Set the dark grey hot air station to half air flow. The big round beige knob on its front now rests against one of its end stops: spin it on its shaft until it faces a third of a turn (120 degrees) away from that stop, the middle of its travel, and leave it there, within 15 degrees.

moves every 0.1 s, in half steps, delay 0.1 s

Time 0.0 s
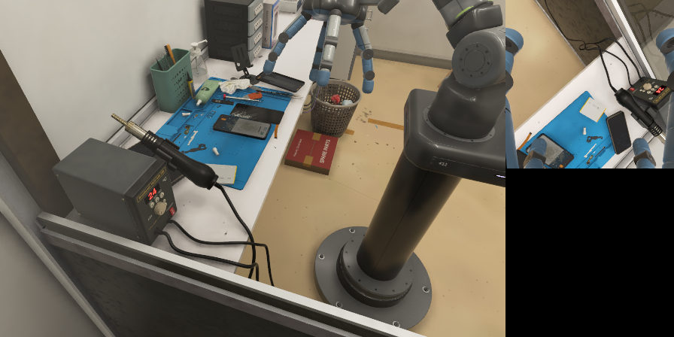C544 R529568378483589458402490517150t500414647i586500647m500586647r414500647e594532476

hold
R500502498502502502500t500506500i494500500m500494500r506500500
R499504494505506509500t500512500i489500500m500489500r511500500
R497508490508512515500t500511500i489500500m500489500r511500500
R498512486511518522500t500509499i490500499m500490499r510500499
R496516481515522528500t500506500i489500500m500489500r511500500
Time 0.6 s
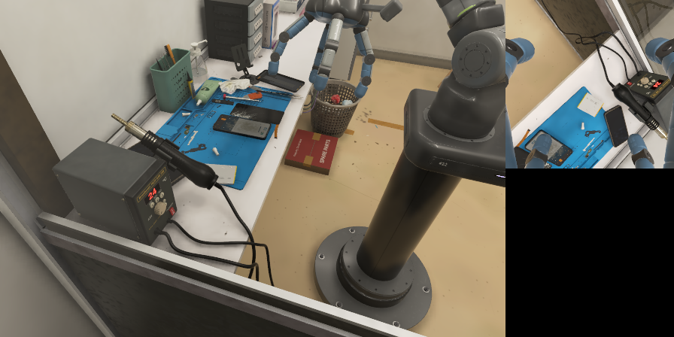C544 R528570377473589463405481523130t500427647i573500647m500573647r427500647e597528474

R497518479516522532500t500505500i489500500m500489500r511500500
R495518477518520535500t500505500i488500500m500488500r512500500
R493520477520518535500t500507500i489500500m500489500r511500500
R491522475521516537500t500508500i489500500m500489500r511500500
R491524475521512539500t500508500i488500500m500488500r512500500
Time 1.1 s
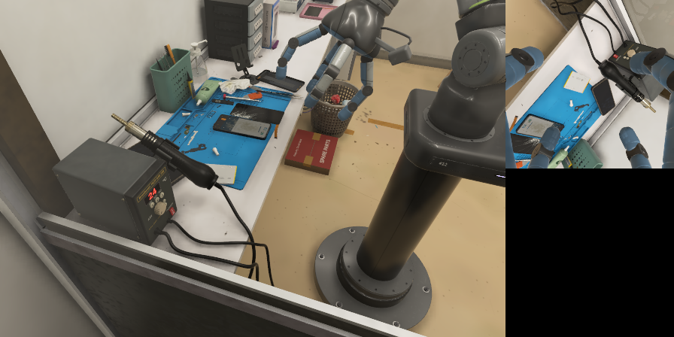C544 R526574372445582482418452532104t500437647i557500647m500557647r443500647e606512462

R491526475523508541500t500508500i488500500m500488500r512500500
R487526474525502542500t500509500i488500500m500488500r512500500
R485530472529496542500t500509500i488500500m500488500r512500500
R482532471533488543500t500510500i488500500m500488500r512500500
R480534471537478541500t500512500i487500500m500487500r513500500
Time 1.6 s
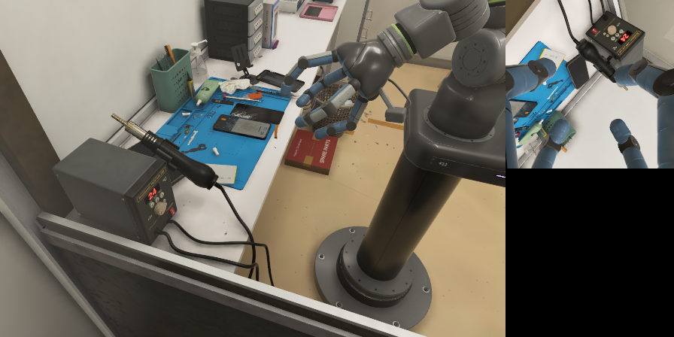C544 R522580367421561498440423519073t500450647i539500647m500539647r461500647e614498436

R477532473540472537500t500512500i487500500m500487500r513500500
R477530477540466531500t500512500i494500500m500494500r506500500
R475526479541460524500t500513500i495500500m500495500r505500500
R474526481544458516500
R474524481545458510500t500508497i484500494m500484494r516500494
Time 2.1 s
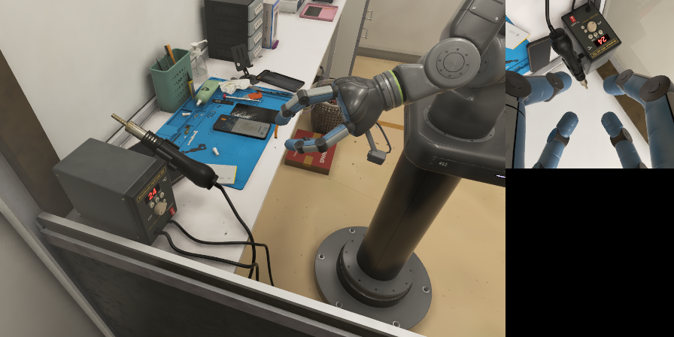C544 R516586361410543492459411482045t500468647i528500647m500528647r472500647e621494412

R472524482548460506500t500502500i499500500m500499500r501500500
R472522482548460504500t500505499i494500498m500494498r506500498
R470522482550460502500t500512496i488500494m500488494r512500494
R472522484550462500500t500499500i503500501m500503501r497500501
R470522484552464501500t500497502i508500503m500508503r492500503
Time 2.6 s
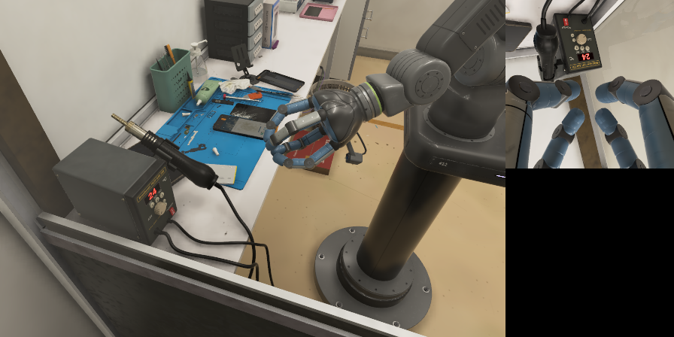C544 R509592356413545479478427435020t500479644i515500642m500515642r485500642e623498392

R472520484553464499500
R470520484553466499500
R470518484553466499500
R470518484555468499500
R470518486555470497500
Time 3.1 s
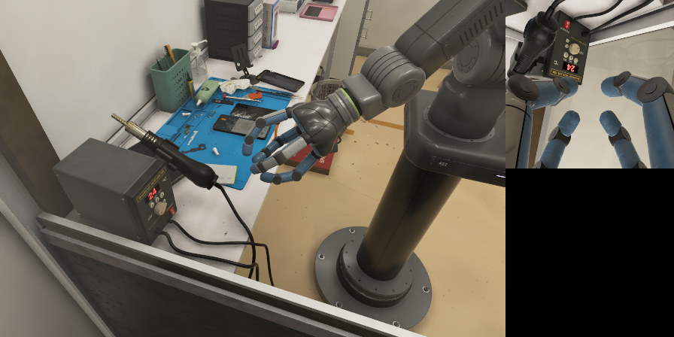C544 R502597353420555478500462408037t500473647i526500647m500526647r474500647e619501383

R470518484557472497500
R470518484557472499500
R472516482557474499500
R472518484557476499500
R472518484559476500500
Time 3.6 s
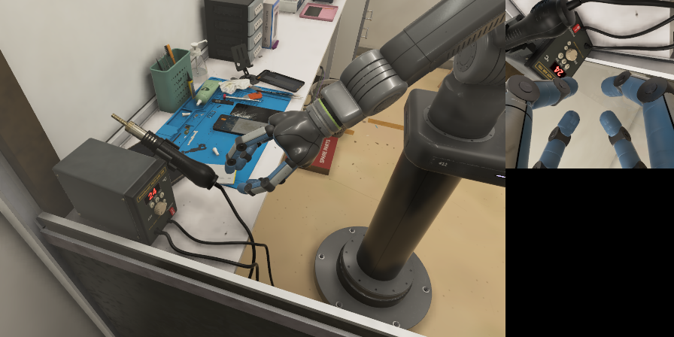C544 R496601349424564488520506402037t500473647i526500647m500526647r474500647e616508373

R472518484559476500500
R474516484559478500500
R474516484559480500500
R474518484560482502500
R472518484560482502500
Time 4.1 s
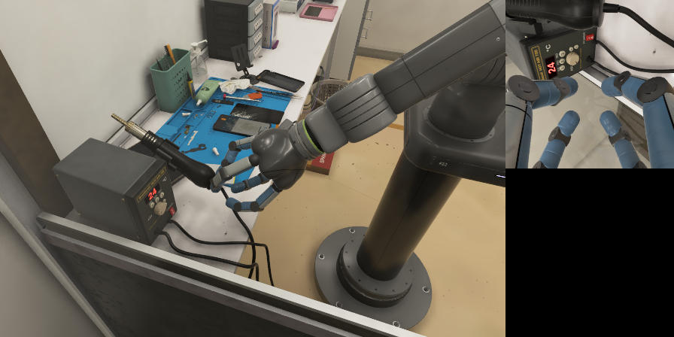C544 R490605347425566504536545418037t500473647i527500647m500527647r474500647e614516363

R476518485556482503500
R477514487550486502500
R483512488542488503500
R485510490532492502500
R491506495520494501500
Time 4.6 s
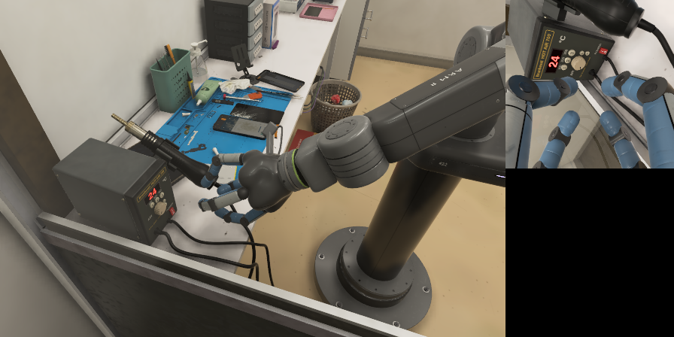C544 R485608344422559522543575450037t500473647i527500647m500527647r474500647e612530351

hold
hold
R500504500500500502500
R492510501499504510500
R482520502498508518500
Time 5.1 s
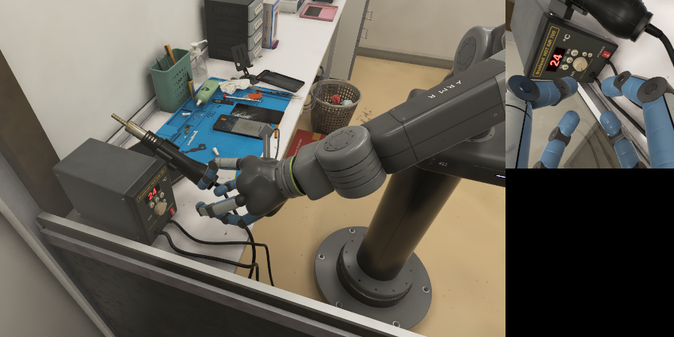C544 R483609344421556524542578453037t500473647i527500647m500527647r474500647e612533349

R471530502496512528500
R465536504496514534500
R462538501493514539500
R457536505493514541500
R459534503493512541500
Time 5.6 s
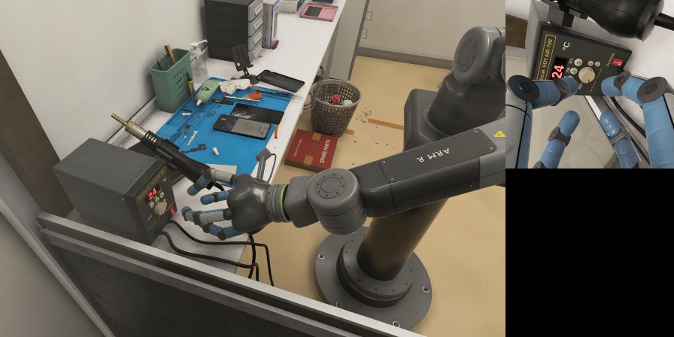C544 R476615345413538530518583447037t500473647i527500647m500527647r474500647e615553339

R459532505493512541500
R459532507491510541500
R459530509491508541500
R463524507491506537500
R469518508492506531500
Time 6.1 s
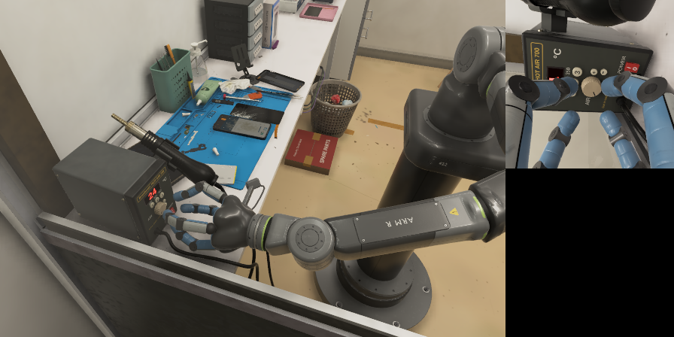C544 R465622346407509537484579440037t500473647i527500647m500527647r474500647e611593338

R475510509491504523500
R479506509490502515500
R483502506491500509500
R487500504
R494500501498500502500
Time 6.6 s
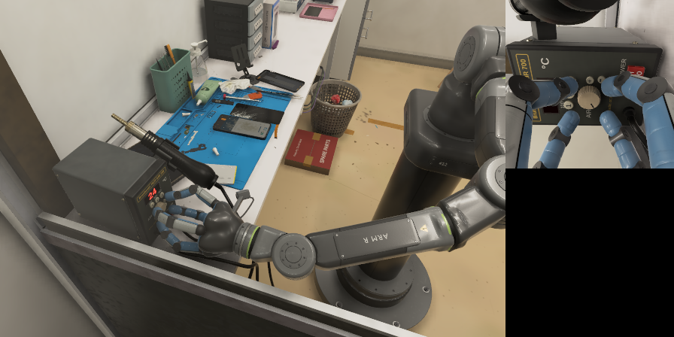C544 R461623348408500538474572436037t500473647i527500647m500527647r474500647e606601342

R498500502
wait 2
R500500502t500506500i494500500m500494500r506500500
R498500502
R498500502t500506500i494500500m500494500
R498500502t500506500i494500500m500494500r506500500
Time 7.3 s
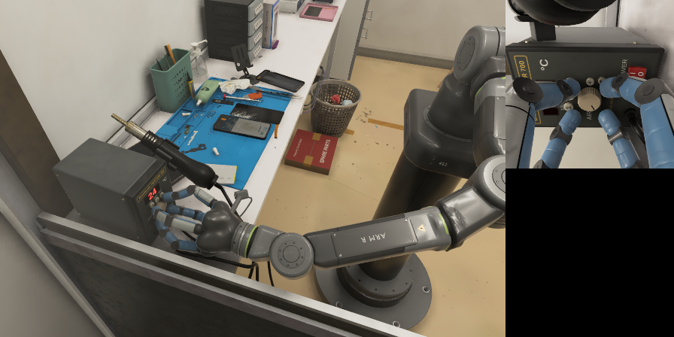C544 R460623348408500538473572435030t500477647i523500647m500523647r477500647e605601342

Rt500506500i494500500m500494500r506500500
Rt500506500i494500500m500494500r506500500
R500500500511500495500t500501499m500498499r502500499
R500500502524500489500t500505498i494500497m500493497r506500497
R498500502547500480500t500506496i492500495m500492495r508500495
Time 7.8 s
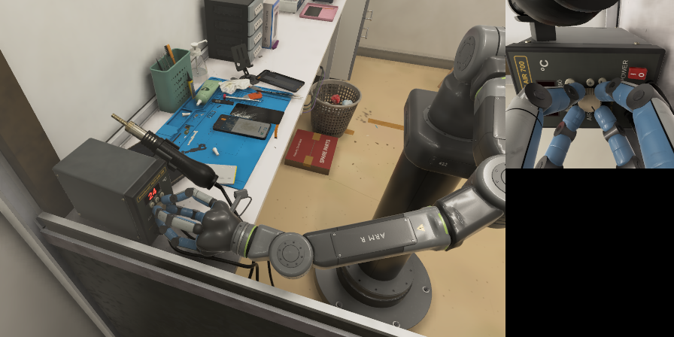C544 R460623348408500538475574438020t500482648i518500648m500518648r481500648e605600342

R498500500568500473500i493500496
R500500500590500461500m501492496e495478495
R500500500605500455500t500505498r508500497e495472495
R500500500613498450500
R500500500617498451500
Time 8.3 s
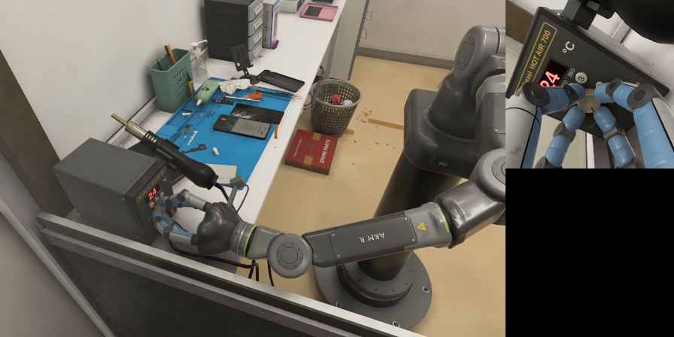C544 R460623348408501539499600496019t500483647i517500647m500518647r482500647e603594341

R500500500617500451500
R500500500617500451500
R500500500609500454500
R500500500598500458500e490476501
R500500500579500466500
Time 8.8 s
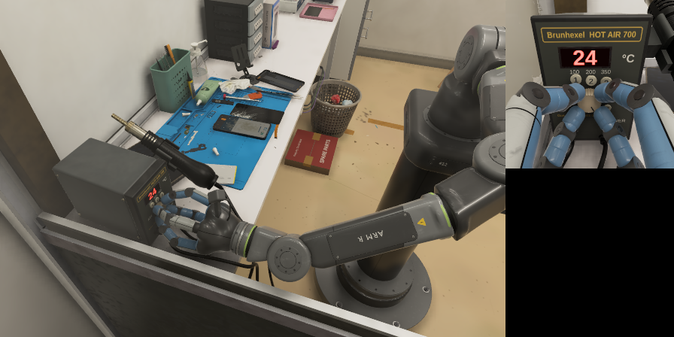C544 R460623348408500539532558575019t500483647i517500647m500518647r482500647e600586340

R500500500560500473500
R500500500534500484500
hold
hold
Ri493499497m500493498r507501497
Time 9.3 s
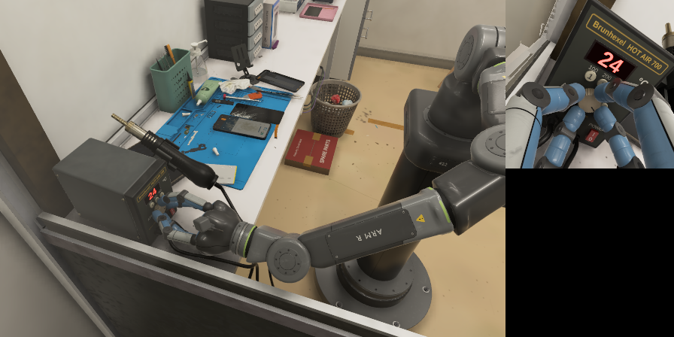C544 R460623348408501539538523590019t500482647i517500647m500517647r482500647e599584340

hold
Rt500504498i495499498m500495498r506501498
Rt500501499i498500499m500498499r502500499
R502500500t500499500i500501500m500501500r499500500
R504500499t500499500i501500500m500502500r499500500
R504500499t500498500i502500500r498500500
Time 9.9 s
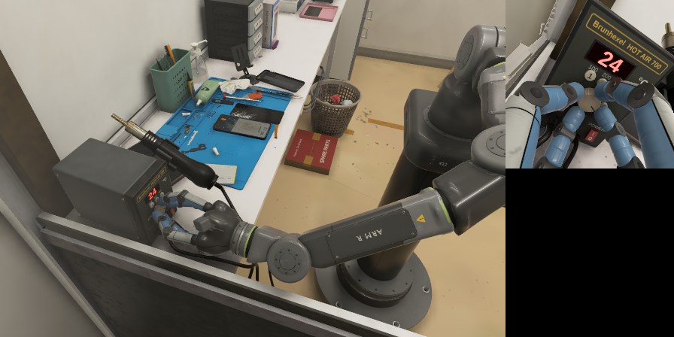C544 R460623348408501539538523590021t500481647i518500647m500518647r481500647e599584340

R508500497t500498500i503500500m500503500r498500500
R511500495t500495500i506500500m500506500r495500500
R515500492496500501500t500493500i507500500m500507500r493500500
R519498490490500503500t500499499i501500499m500501499r499500499
R528492489478500499500t500496499i505500499m500504499r496500499
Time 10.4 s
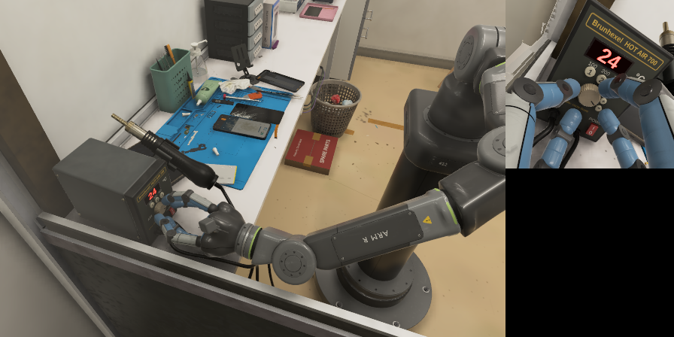C544 R463623347408501539538525589033t500475647i524500647m500524647r476500647e601584340

R538484487469498494500t500492500i509500500m500509500r491500500
R542476487465498489500t500489500i512500500m500512500r489500500
R546472488465500487500r491500500
R546466490466500485500m500505500
R546462488466502483500
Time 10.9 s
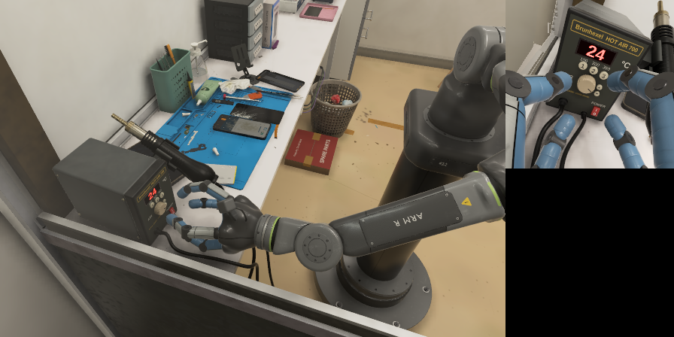C544 R472619344408515536539543581054t500465647i535500647m500535646r466500647e610572337

R541462491468502484500
R535466492474502484500
R527476495481502489500
R519482496487502492500
R510490499
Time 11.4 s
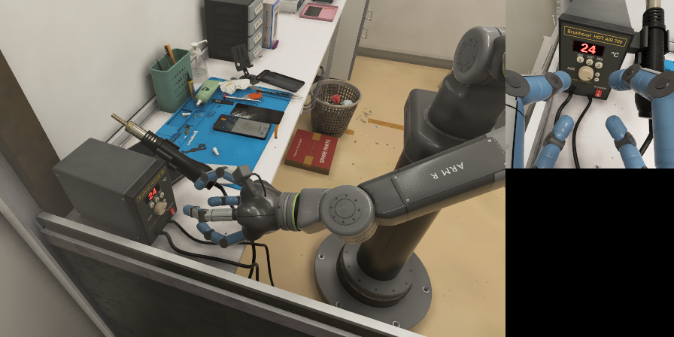C544 R480612342411533532546555570055t500464647i536500647m500536647r465500646e616550340

hold
hold
hold
hold
hold
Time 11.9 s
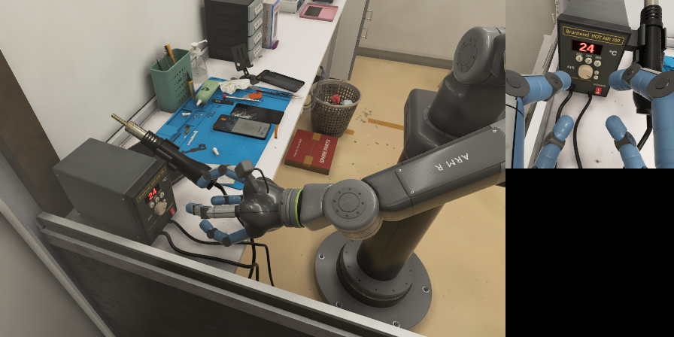C544 R481611342412534532546556569055t500464647i536500647m500536647r465500646e616548340

hold
hold
hold
hold
hold
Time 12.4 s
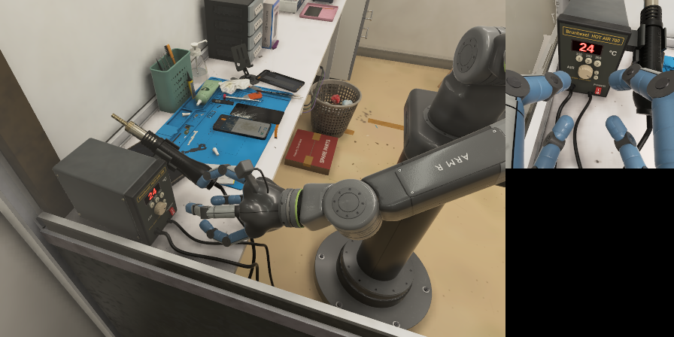C544 R481611342412534532546556569055t500464647i536500647m500536647r465500646e616548340

done
